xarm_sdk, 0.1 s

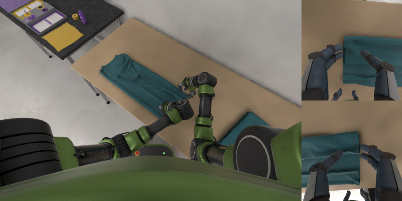R 506 -233 72, 0 0 -100, -64 -77 0, 42, tips 0 -30 146, 12 29 146, -12 29 146. L 349 -100 71, 0 0 -100, 64 77 0, 42, tips 0 30 145, 12 -29 146, -12 -29 147. Base. Head 0 66. Camera 92 -1 880, 40 0 -91, 0 -100 0
right.set_servo_cartesian([506.2, -232.6, 72.3, 179.9, 0.0, -39.6])
right.set_gripper_position(282)
right.move_thumb(0.0, -30.1, 145.7)
right.move_index(11.5, 29.0, 146.4)
right.move_middle(-11.5, 28.8, 146.3)
left.set_servo_cartesian([349.3, -99.8, 71.4, -180.0, -0.1, 140.4])
left.set_gripper_position(281)
left.move_thumb(0.0, 30.1, 145.3)
left.move_index(11.5, -28.7, 146.5)
left.move_middle(-11.5, -28.5, 146.7)
base.move(0.0, 0.0, 0.0)
head.move(0.1, 66.0)

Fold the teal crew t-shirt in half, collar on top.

right.set_servo_cartesian([507.1, -233.3, 64.2, 179.9, 0.0, -39.6])
right.set_gripper_position(284)
right.move_thumb(0.0, -30.5, 145.0)
right.move_index(11.5, 29.4, 146.4)
right.move_middle(-11.5, 29.5, 146.3)
left.set_servo_cartesian([349.6, -100.6, 63.5, -180.0, -0.1, 140.4])
left.set_gripper_position(282)
left.move_thumb(0.0, 30.4, 145.3)
left.move_index(11.5, -29.1, 146.5)
left.move_middle(-11.5, -28.1, 146.5)
base.move(0.1, 0.1, 0.0)
